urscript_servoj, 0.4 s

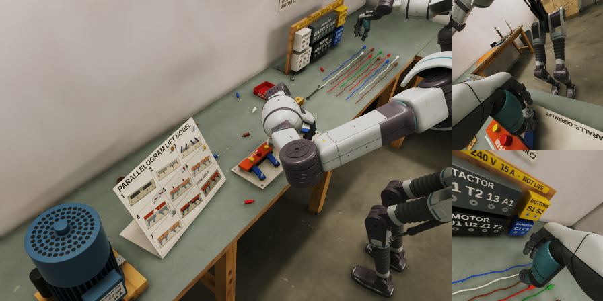R joints 111 88 -93 94 -122 56 -123, 663 -741 153, 0 0 -100, 77 -63 0, 38, tips 21 28 154, 34 87 154, 9 87 154. L joints 86 58 -74 113 107 -79 -83, 512 196 55, 0 -1 -100, 66 75 -1, 32, tips 21 -32 153, 34 -84 155, 9 -84 154. Torso joints 423. Base. Camera -5 1363 1085, 47 -58 -67, -78 -63 0
servoj([1.9303, 1.5430, -1.6167, 1.6355, -2.1265, 0.9694, -2.1446]) # right
rq_move(173) # right
set_thumb([0.021, 0.028, 0.154]) # right
set_index([0.034, 0.087, 0.154]) # right
set_middle([0.009, 0.087, 0.154]) # right
servoj([1.4948, 1.0208, -1.2829, 1.9793, 1.8715, -1.3861, -1.4524]) # left
rq_move(187) # left
set_thumb([0.021, -0.032, 0.153]) # left
set_index([0.034, -0.084, 0.155]) # left
set_middle([0.009, -0.084, 0.154]) # left
set_torso([0.423])
set_base([0.000, 0.000, 0.0000])

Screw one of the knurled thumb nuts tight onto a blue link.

servoj([1.9297, 1.5426, -1.6172, 1.6333, -2.1251, 0.9675, -2.1458]) # right
set_thumb([0.022, 0.028, 0.154]) # right
set_middle([0.009, 0.087, 0.155]) # right
servoj([1.4959, 0.9922, -1.2860, 1.9975, 1.8468, -1.3798, -1.4134]) # left
rq_move(203) # left
set_middle([0.009, -0.085, 0.155]) # left
